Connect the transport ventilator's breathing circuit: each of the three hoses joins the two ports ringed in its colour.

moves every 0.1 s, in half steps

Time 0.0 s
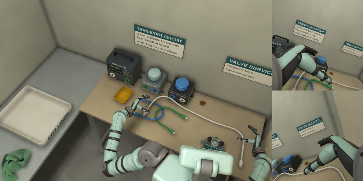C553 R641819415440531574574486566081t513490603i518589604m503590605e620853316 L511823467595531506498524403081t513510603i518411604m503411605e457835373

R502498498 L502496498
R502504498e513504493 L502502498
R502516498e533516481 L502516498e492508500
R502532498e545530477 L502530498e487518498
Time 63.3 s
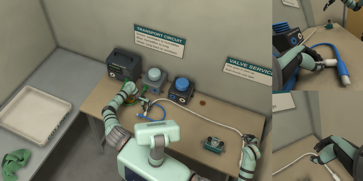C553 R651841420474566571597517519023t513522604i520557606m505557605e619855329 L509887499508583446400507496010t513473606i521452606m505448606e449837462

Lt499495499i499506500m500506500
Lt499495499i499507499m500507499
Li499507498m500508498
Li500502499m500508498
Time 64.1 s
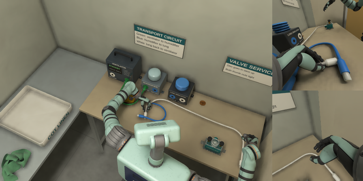C553 R651841420474566571597517519023t513522604i520557606m505557605e619855329 L509887499508583445400507496007t514475606i521457606m505454606e449837462

Lt501477493i497509497m499509496
hold
hold
Lt501476492m499509495
hold
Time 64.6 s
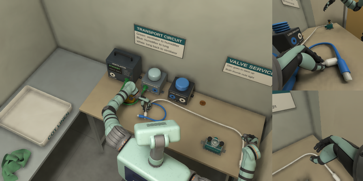C553 R651841420474566571597517519023t513522604i520557606m505557605e619855329 L509887499508583445400507496006t513475606i520458605m506455607e449837462

L498496498
hold
hold
L500496498
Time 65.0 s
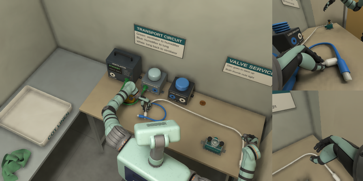C553 R651841420474566571597517519023t513522604i520557606m505557605e619855329 L509886499508583445400507496006t513475606i520459605m505455607e449837462

hold
hold
hold
L505476507
L508450515
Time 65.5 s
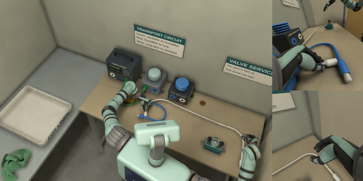C553 R651841420474566571597517519023t513522604i520557606m505557605e619855329 L509885500508583445400507496005t513475606i520458605m505455606e449836462

L506426517
L500406514
L483398506498496498500
L468398498498488498500
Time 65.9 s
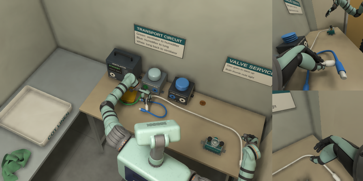C553 R651841420474566571597517519023t513522604i520557606m505557605e619855329 L509866503509583446400507495005t513474606i520458605m505456606e445828465

L459406490494478497500
L454412485491470495500
L456422486491466495500
L461432487491464495500
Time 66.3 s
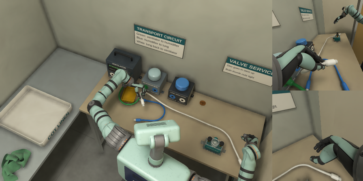C553 R651841420474566571597517519023t513522604i520557606m505557605e619855329 L500847501523581445404509473005t513474606i520458605m505456606e428819460

L465434487491464495500e437470459
L465434487491464495500e445484456
L463434487489464494500e450486455
L461434487489464494500e452486453
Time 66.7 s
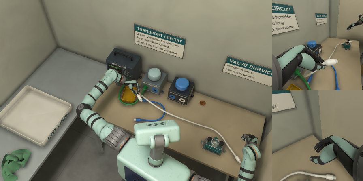C553 R651841420474566571597517519023t513522604i520557606m505557605e619855329 L493832499541576449416510447005t513474606i520458605m505456606e414813450

L457438490491464495500e456490452
L450442493493464495500
L444450498491464495500
L439458504491466495500
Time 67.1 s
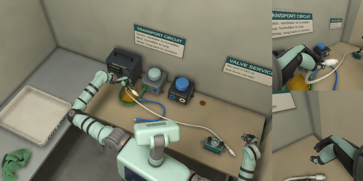C553 R651841420474566571597517519023t513522604i520557606m505557605e619855329 L482820498557570458435508424005t513474606i520458605m505456606e404809439

L434470511493466495500
L429482516491464495500
L429490518491464495500
L429492518492464497500
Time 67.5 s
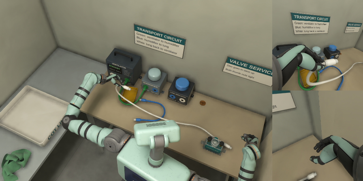C553 R651841420474566571597517519023t513522604i520557606m505557605e619855329 L467815502570565471458505409005t513474606i520458605m505456606e399810429

L429494518492464497500
L431494519490464497500i497508497
L431494519491464495500
L431494519493464495500
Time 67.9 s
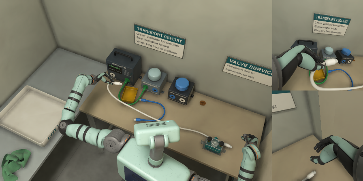C553 R651841420474566571597517519023t513522604i520557606m505557605e619855329 L451815508578561488485499401005t513474606i520458605m505456606e396810422

L431492519492464497500
L433492519492464497500
L433492519493464495500
L431492519490464497500
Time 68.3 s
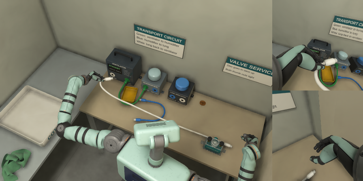C553 R651841420474566571597517519023t513522604i520557606m505557605e619855329 L436814513581558506513492401005t513474606i520458606m505456606e394808417

L429492518490464497500
L429492520492464497500
L422492524492466497500
L414490526494470497500
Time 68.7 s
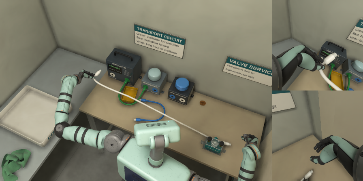C553 R651841420474566571597517519023t513522604i520557606m505557605e619855329 L420813519579557524539484409003t512473606i520459605m505456606e393804416

L420492525496480499500t502479493i498507497
L439492520498490500500m500507496
L466494509t501490497i500502499m500502499
L492496501t502491497i500502499m500502499
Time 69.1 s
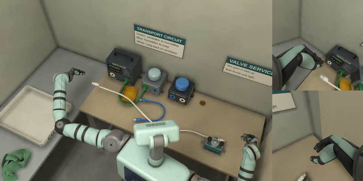C553 R650841420474566571597517519023t513522604i520557606m505557605e619855329 L406812524577556530547482414000t512466604i519462604m505459604e394802420

Lt502489497i499503499
Lt502488495i499502499m500504498
Lt502487495
Lm499504498
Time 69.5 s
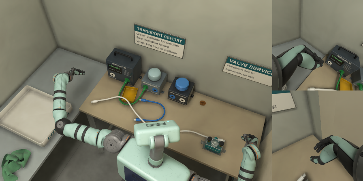C553 R651841420474566571597517519023t513522604i520557606m505557605e619855329 L406812524577557530547482414000t512465604i520461604m506459604e394802420

Lt502486495m499505498
Lt501495498i500499500m499501500
Lt501497499i501498501m500500501
Lm500499500
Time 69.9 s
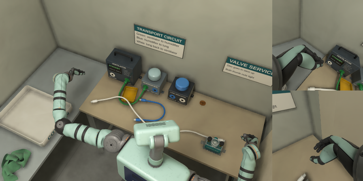C553 R650841420474566571597517519023t513522604i520557606m505557605e619855329 L406812524577557530547482414000t512466604i520461605m505459605e394802420

hold
hold
Lm500501500
hold
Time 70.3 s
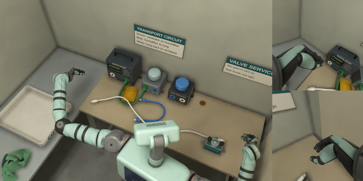C553 R650841420474566571597517519023t513522604i520557606m505557605e619855329 L406812524577557530547482414000t512465604i521459605m505458605e394802420

hold
L528504486502500498500t500498499i499500500m500500499
L558512476504502499500t500504500i500494501m500494500e491506466
L577516468506506497500t500511500i500487500m500487500
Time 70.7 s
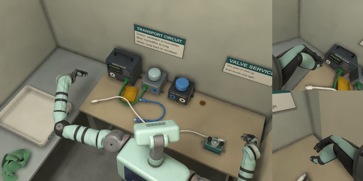C553 R650841420474566571597517519023t513522604i520557606m505557605e619855329 L410813523577556531547483413000t512465604i520459605m505458605e393803416

L590520462511508495500t500513500m500486500
L596522461513512496500i500489499m500490500
L598524461515518494500i500492499
L596524463517520494500
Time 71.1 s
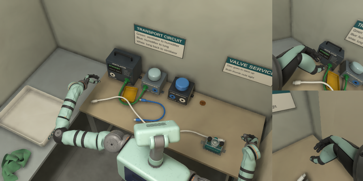C553 R651841420474566571597517519023t513522604i520557606m505557605e619855329 L430819515580551530540489409020t512477604i520446605m505444605e392809408

L596524463517520494500
L596524463515522494500
L596524463515522494500
L596524463517520494500
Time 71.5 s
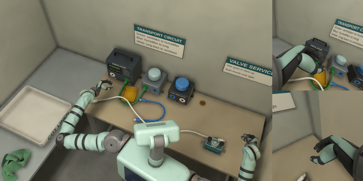C553 R651841420474566571597517519023t513522604i520557606m505557605e619855329 L454826506587544522524501403023t512479604i520443605m505443605e394819406

L598524465517520494500
L598524465515522494500
L596524465515520492500
L596524465515520492500
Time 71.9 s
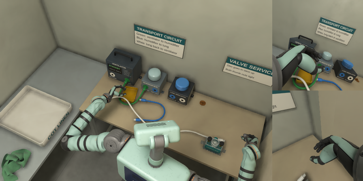C553 R651841420474566571597517519023t513522604i520557606m505557605e619855329 L476831498592537514510512401023t512479604i520443605m505443605e398830408

L596524463513520494500
L596524463513520496500
L598524465511518495500e548562521
L598524465508518499500e553562524
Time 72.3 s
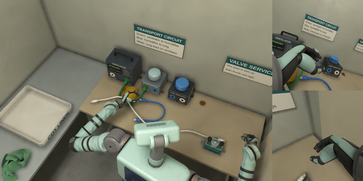C553 R651841420474566571597517519023t513522604i520557606m505557605e619855329 L497837490595532504497521402023t512479604i520443605m505443605e407843412

L598522465507520505500e552552529
L596522465505520511500
L596522465502518516500
L598522465500518518500
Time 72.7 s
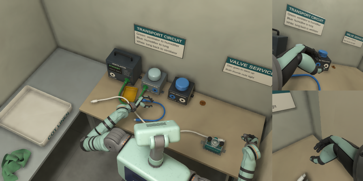C553 R651841420474566571597517519023t513522604i520557606m505557605e619855329 L519843482592538492482524405023t512479604i520443605m505443605e420854419

L598522465499520520500
L596522465501520520500
L596522465503520521500
L598522465503520523500
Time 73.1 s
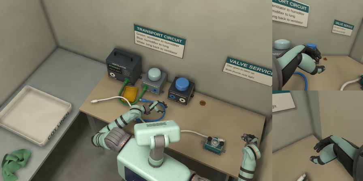C553 R651841420474566571597517519023t513522604i520557606m505557605e619855329 L540849474583551479465521409023t512479604i520443605m505443605e435859429

L598522465501520522500
L598524465503520521500e590508547
L598524465505520521500e593504543
L598522465503520521500e595494541
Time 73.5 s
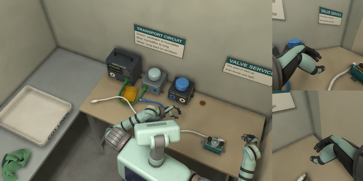C553 R651841420474566571597517519023t513522604i520557606m505557605e619855329 L562855466571564469449516416023t512479604i520443605m505443605e454861439

L598524465503520521500e596488535
L593532466503516521500e596490523
L589542468503512519500
L581552471504508515500
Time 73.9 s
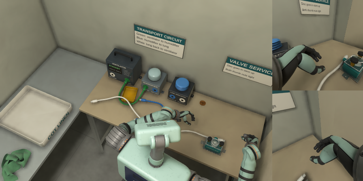C553 R651841420474566571597517519023t513522604i520557606m505557605e619855329 L583863458556574462437509423023t512479604i520443605m505443605e474860444

L570560473503506510500
L553560479
L536550485
L517528492
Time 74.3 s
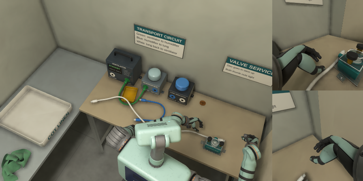C553 R651841420474566571597517519023t513522604i520557606m505557605e619855329 L595876453552576462434507425023t512479604i520443605m505443605e485860440

hold
hold
hold
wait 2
L496498501
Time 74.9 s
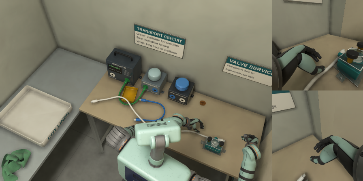C553 R651841420474566571597517519023t513522604i520557606m505557605e619855329 L596877453552577462434507425023t512479604i520443605m505443605e486861440

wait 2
L498496500
hold
L498500498
L503512494
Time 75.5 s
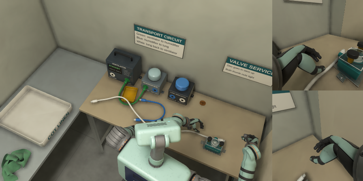C553 R651841420474566571597517519023t513522604i520557606m505557605e619855329 L596877453552577462434507425023t512479604i520443605m505443605e486861440

L507526491500498500500e504498499
L510534489e505494505
L510534489500498500500e508498497
L509530491e509504491
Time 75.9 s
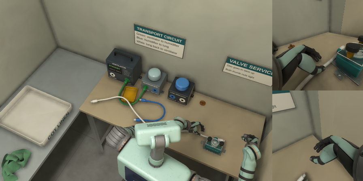C553 R651841420474566571597517519023t513522604i520557606m505557605e619855329 L598884451552577462435507424023t512479604i520443605m505443605e487860439

L507522493
L503512494
hold
hold
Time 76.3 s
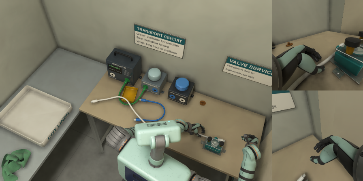C553 R651841420474566571597517519023t513522604i520557606m505557605e619855329 L600888450552577463435507424023t512479604i520443605m505443605e488861438

Lt500498501i500502501m500502501
Lt500496500i500504500m500504500
L498498500t500495500i500505500e499492510
Lt500495500i500506500m500505500e498492512
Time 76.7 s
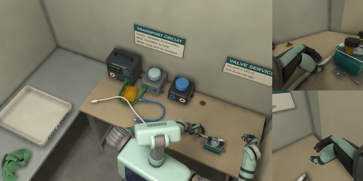C553 R651841420474566571597517519023t513522604i520557606m505557605e619855329 L600888450552577463435507424018t512476604i520446605m506445605e488860439

Lt500496500i500505500m500505500
Lt500496500i500505500
Lt500496500i500506500m499505500
Lt500496500i500505500m499505500
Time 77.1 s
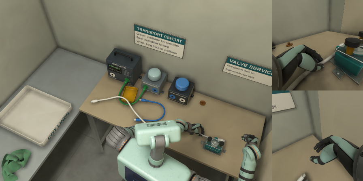C553 R651841420474566571597517519023t513522604i520557606m505557605e619855329 L600888450552577463435507424007t512471605i520453606m506449605e488860439

Lt500496500i500506500m499505500
L496500499500500500500t500495500i500506499m500506500
Lt500494500i499506499
Lt500492499i499505498m500507499
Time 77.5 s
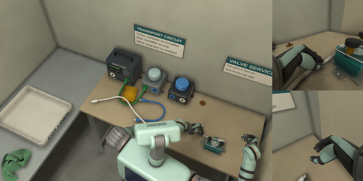C553 R651841420474566571597517519023t513522604i520557606m505557605e619855329 L600888450553576463435508424003t513470606i520459605m506450607e488860439

Lt500494498i499501500m499505498
Lt501488496i499503499m499508496
Lt501483494i498505498m498511495
Lt502481493i498506497m499512495
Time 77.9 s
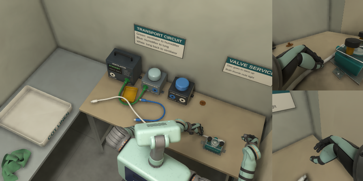C553 R651841420474566571597517519023t513522604i520557606m505557605e619855329 L600888450553576463435508424001t512469605i519461604m506450607e488860439

hold
hold
Le501494510
hold
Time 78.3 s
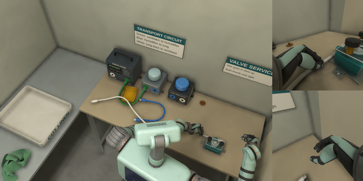C553 R651841420474566571597517519023t513522604i520557606m505557605e619855329 L600888450553576463435507424000t513469605i519462604m507450607e488860440

hold
hold
hold
hold
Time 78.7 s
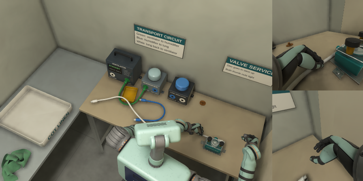C553 R651841420474566571597517519023t513522604i520557606m505557605e619855329 L600888450553576463435507424000t513469605i519462604m507450607e487859441

hold
hold
hold
hold
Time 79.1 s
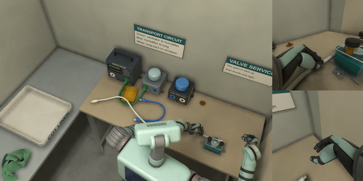C553 R651841420474566571597517519023t513522604i520557606m505557605e619855329 L600888450553576463435507424000t513469605i519462604m507450607e487859441

L507498511500496500500
L517496527500492500500
L519494535500488500500
L519490541500484500500t501484494i499503499m498511495
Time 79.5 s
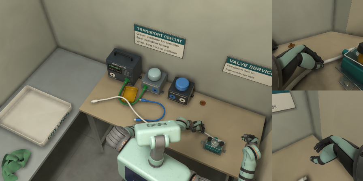C553 R651841420474566571597517519023t513522604i520557606m505557605e619855329 L603888455554577466440507421000t513469605i519462604m507450607e491858440

L506490541500482500500t501488496i500501500m498509497
L490492543500482500500t501489497m498508497
L470492542502482500500t500488496m498509496e483500508
L459494535502482498500t500488496e471504508
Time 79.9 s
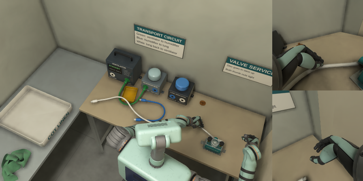C553 R651841420474565571597517519023t513522604i520557606m505557605e619855329 L601886466559577474452507412000t512465604i520460605m505457604e492858441

L454496528500486498500t501492497m500502499e468510500
L455494520500492500500t501491497i498504498m500502499
L455496516t502490497i498505498m500503499
L453496516t502489496
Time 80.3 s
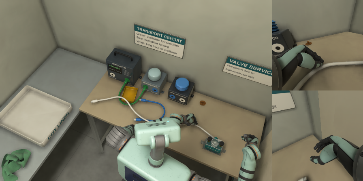C553 R651841420474566571597517519023t513522604i520557606m505557605e619855329 L591886471560577478457507410000t512463604i520460605m505457604e484860441

L451496515t502488495m500504498
L453498518t502487495m500505498
L462504515t501492497i498503499m500503499
L470510510t501496499i499502499m500501500
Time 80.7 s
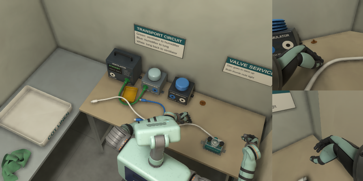C553 R651841420474566571597517519023t513522604i520557606m505557605e619855329 L582887474560576477457507410000t512462604i520459605m505457605e475860443

L483508506t501502500i500497500m500496500
L494500501t500512500i501488501m500488501
Lt500518500i501482502m500483501
Li501482501
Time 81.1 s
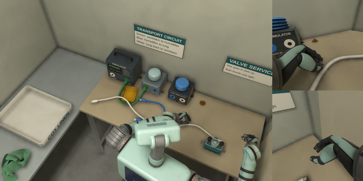C553 R651841420474566571597517519023t513522604i520557606m505557605e619855329 L581888475560576477457507410016t512474604i521448607m505444606e473860443

Lt500511500i499488499m500492500
Lt500507500
hold
Lt500504500
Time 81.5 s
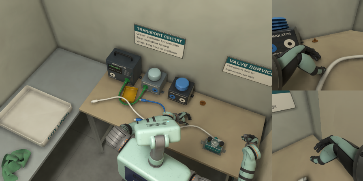C553 R651841420474566571597517519023t513522604i520557606m505557605e619855329 L581888475560576477457507410031t513483604i520439605m505440605e473860443

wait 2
Lt500501500
hold
Lt501500500
L498494500t500499500
L498480498
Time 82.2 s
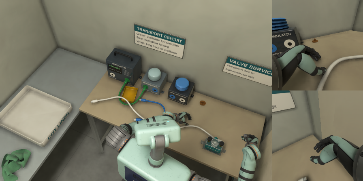C553 R651841420474566571597517519023t513522604i520557606m505557605e619855329 L581887475560577477457507410032t513484604i520439605m505439605e473860443

L500464498t500498500
L510456497502504502500
L525456493502512502500
L535468493503522505500
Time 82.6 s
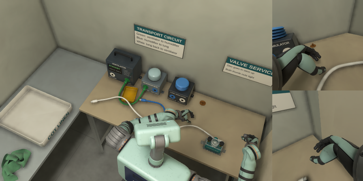C553 R651841420474566571597517519023t513522604i520557606m505557605e619855329 L585879474558578474451508413030t513482604i520439605m505439605e476858446

L540482491505528509500
L540490491507530509500e538452546
L540492491507530507500e541452540
L539492493505528507500e545458526
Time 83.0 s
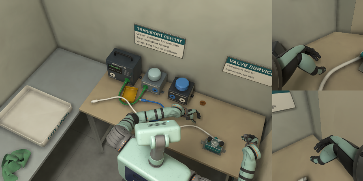C553 R651841420474566571597517519023t513522604i520557606m505557605e619855329 L594877472546583467432508427030t513482604i520439605m505439605e484848455

L535492493503522505500
L519494495502512502500
L504496499
hold
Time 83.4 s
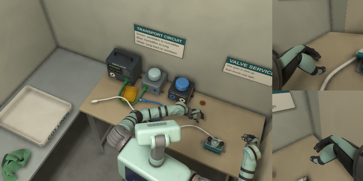C553 R651841420474566571597517519023t513522604i520557606m505557605e619855329 L598877471541584464426507433030t513482604i520439605m505439605e490843457

hold
hold
hold
L505502476505496505500t500499500i500501500m500501500
L516506454511492512500t500496499i500503499m500503499
